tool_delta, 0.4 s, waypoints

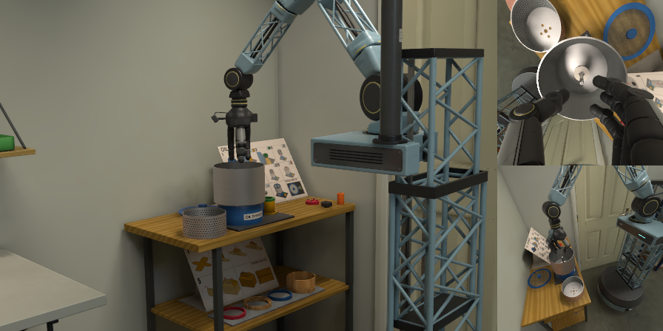R -36 317 2317, 0 100 -1, -9 1 100, 57, tips 0 -32 176, 30 30 178, 0 48 178, -30 31 178. Camera 569, 0 15 99, 100 2 0

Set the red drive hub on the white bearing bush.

R430562484501500500499t500500500i500501499m500501500r500500500
